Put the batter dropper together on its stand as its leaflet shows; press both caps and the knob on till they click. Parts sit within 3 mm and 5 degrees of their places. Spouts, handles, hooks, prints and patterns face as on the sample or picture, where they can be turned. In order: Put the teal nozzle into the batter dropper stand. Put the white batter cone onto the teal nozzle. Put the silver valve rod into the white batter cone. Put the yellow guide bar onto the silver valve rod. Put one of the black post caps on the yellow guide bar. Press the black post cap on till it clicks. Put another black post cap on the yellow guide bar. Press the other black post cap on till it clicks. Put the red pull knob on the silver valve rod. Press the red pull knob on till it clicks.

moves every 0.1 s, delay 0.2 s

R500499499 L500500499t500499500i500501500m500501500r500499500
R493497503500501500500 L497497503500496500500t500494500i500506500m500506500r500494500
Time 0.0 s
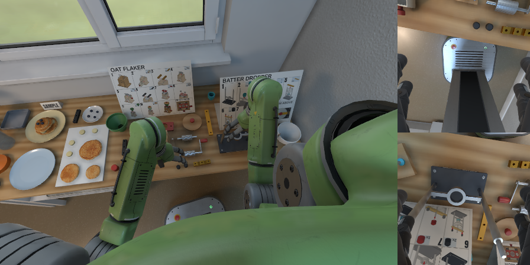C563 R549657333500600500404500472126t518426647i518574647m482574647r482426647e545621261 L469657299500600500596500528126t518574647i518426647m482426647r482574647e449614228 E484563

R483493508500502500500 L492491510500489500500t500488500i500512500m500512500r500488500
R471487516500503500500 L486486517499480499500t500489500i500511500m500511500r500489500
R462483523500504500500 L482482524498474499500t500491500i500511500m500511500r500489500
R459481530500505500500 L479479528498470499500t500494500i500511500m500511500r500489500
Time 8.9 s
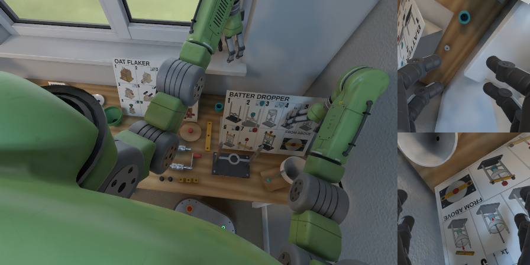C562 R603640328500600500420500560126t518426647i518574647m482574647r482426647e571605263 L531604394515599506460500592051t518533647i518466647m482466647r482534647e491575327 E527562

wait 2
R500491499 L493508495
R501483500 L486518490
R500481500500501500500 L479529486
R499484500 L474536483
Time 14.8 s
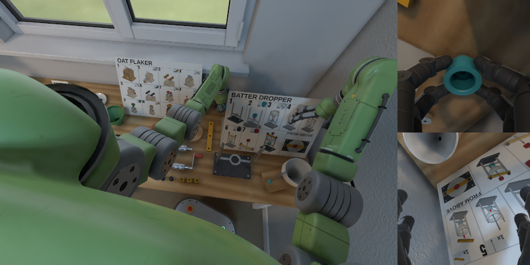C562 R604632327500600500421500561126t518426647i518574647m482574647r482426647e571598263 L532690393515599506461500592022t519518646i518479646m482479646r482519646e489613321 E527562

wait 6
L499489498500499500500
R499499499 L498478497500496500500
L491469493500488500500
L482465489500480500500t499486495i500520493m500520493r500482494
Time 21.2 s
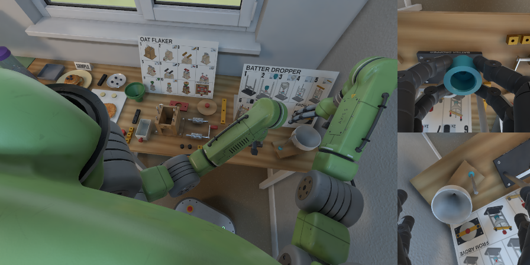C562 R604632327500600500421500561126t518426647i518574647m482574647r482426647e571597263 L553658326501599516401499513022t519518646i518480646m482479646r482519646e489623282 E527562

L503501498i502520492m502519493r502482493
L500500499i502520492m502519493r502482493
Li502520492m502519493r502482493
Li502520492m502519493r502482493
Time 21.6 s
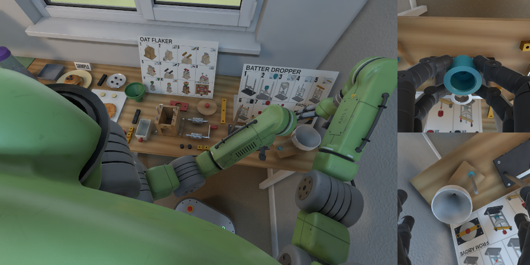C562 R604632327500600500421500561126t518426647i518574647m482574647r482426647e571597263 L557660324502599516401500513022t519518646i518480646m482479646r482519646e490624282 E527562

Li502520492m502519493r502482493
Li502520492m502519493r502482493
L498499500i502520492m502519493r502482493
Li502520492m502519494r502482493
L498500500t498486495i502520492m502519494r502482493
Li502520492m502519493r502482493
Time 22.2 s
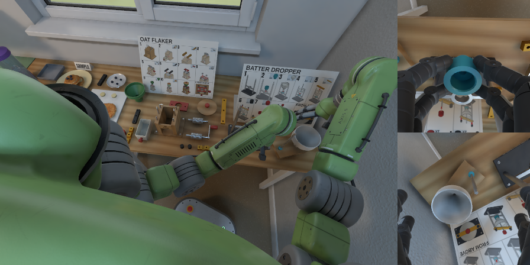C562 R604632327500600500421500561126t518426647i518574647m482574647r482426647e571597263 L557660324502599516401500513022t519518646i518480646m482479646r482519646e490624282 E527562

Li502520492m502520493r502482493
L499499500i502520492m502520493r502482493
L500499508i502520492m502520493r502482493
L502499518i502520492m502520493r502482493
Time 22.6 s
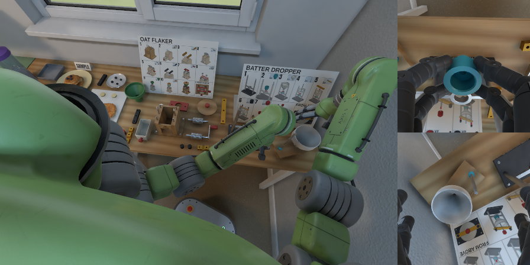C562 R604632327500600500421500561126t518426647i518574647m482574647r482426647e571597263 L557660325502599516401500513022t518518647i518480646m482479646r482519646e490624282 E527562

L504500527i502520492m502520493r502482493
L504500533i502520492m502520493r502482493
L504499535500500500500i502520492m502520493r502482493
L504499534i502520492m502520493r502482493
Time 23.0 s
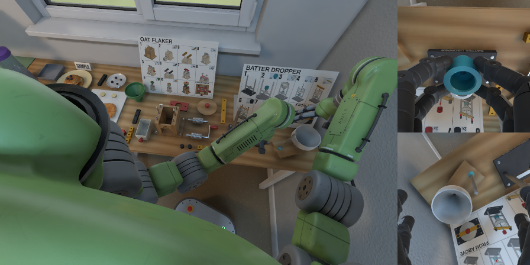C562 R604632327500600500421500561126t518426647i518574647m482574647r482426647e571597264 L558660334502599515401500513022t518518647i518480646m482479646r482519646e495622288 E527562

L503501531i502520492m502520493r502482493
L502503527i502520492m502520493r502482493
L501507520i502520492m502520493r502482493
L501510511i502520492m502520493r502482493
